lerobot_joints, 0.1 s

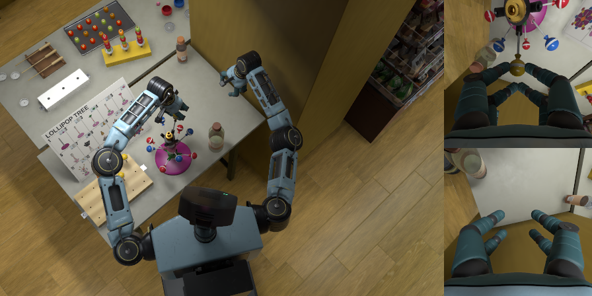R joints 79 29 -51 57 70 -98 -2, 641 -238 271, 17 22 -96, 90 36 24, 40, tips 18 -28 131, 19 28 131, -19 27 131, -19 -28 131. L joints 109 9 -105 61 -62 78 96, 564 -11 293, 5 -21 -98, 68 72 -13, 19, tips 18 17 130, 19 -19 130, -19 -5 127, -19 6 127. Torso joints 637. Base. Camera -233 55 1897, 36 -11 -93, -24 -97 3
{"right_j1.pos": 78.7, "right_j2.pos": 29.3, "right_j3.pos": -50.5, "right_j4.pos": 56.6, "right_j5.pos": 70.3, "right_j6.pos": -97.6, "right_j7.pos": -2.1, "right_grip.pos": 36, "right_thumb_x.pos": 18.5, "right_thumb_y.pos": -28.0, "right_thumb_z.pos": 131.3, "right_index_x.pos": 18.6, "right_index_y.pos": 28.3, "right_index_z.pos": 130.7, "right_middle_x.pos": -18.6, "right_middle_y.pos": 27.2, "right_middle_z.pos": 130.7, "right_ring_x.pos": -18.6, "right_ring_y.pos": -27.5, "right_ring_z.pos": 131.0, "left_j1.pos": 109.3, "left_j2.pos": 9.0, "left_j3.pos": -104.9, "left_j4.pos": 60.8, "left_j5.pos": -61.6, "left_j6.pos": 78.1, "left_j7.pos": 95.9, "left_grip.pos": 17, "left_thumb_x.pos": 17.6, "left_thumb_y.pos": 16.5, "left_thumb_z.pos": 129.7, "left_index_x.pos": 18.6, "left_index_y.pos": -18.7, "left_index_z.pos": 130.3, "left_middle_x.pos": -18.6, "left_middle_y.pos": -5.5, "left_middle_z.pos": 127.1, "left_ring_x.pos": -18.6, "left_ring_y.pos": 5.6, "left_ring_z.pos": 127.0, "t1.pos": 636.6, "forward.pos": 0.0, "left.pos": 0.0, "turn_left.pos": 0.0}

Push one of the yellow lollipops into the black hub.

{"right_j1.pos": 78.8, "right_j2.pos": 29.3, "right_j3.pos": -50.5, "right_j4.pos": 56.5, "right_j5.pos": 70.3, "right_j6.pos": -97.6, "right_j7.pos": -2.2, "right_grip.pos": 36, "right_thumb_x.pos": 18.1, "right_thumb_y.pos": -28.9, "right_thumb_z.pos": 130.7, "right_index_x.pos": 18.6, "right_index_y.pos": 28.1, "right_index_z.pos": 130.7, "right_middle_x.pos": -18.6, "right_middle_y.pos": 26.7, "right_middle_z.pos": 131.0, "right_ring_x.pos": -18.6, "right_ring_y.pos": -27.3, "right_ring_z.pos": 131.1, "left_j1.pos": 109.3, "left_j2.pos": 8.9, "left_j3.pos": -104.9, "left_j4.pos": 60.5, "left_j5.pos": -61.7, "left_j6.pos": 78.2, "left_j7.pos": 95.7, "left_grip.pos": 22, "left_thumb_x.pos": 17.6, "left_thumb_y.pos": 20.5, "left_thumb_z.pos": 129.7, "left_index_x.pos": 18.6, "left_index_y.pos": -21.7, "left_index_z.pos": 130.3, "left_middle_x.pos": -18.6, "left_middle_y.pos": -9.5, "left_middle_z.pos": 127.1, "left_ring_x.pos": -18.6, "left_ring_y.pos": 9.6, "left_ring_z.pos": 126.9, "t1.pos": 636.3, "forward.pos": -0.1, "left.pos": 0.1, "turn_left.pos": 0.0}
